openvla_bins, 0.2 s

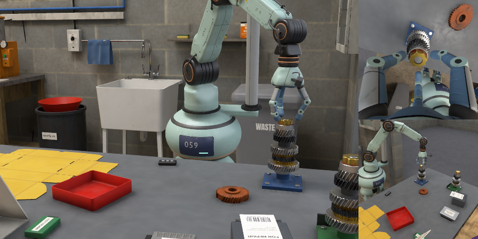R 327 -14 1260, 1 98 22, -91 -8 40, 58, tips 0 -37 146, 32 18 146, -32 19 147. Base. Camera 487, -1 -98 -22

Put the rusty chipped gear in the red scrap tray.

121 115 121 128 124 127 107 128 126 128 130 129 128 126 129 128 128 128 128
